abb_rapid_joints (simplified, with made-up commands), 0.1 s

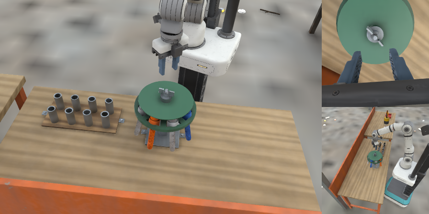R joints -9 11 110 0 59 130, 503 72 357, -1 0 -100, -86 51 0, 44. Torso joints 523. Base. Camera 1255 348 992, -65 -25 -72, -41 91 4
MoveAbsJ [-9.3,11.0,110.0,-0.2,59.3,130.4], v10, fine, tool0;
g_MoveTo 43.6;
Set_torso [523.0];
Set_base [0.0,0.0,0.0];

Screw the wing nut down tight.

Stop;
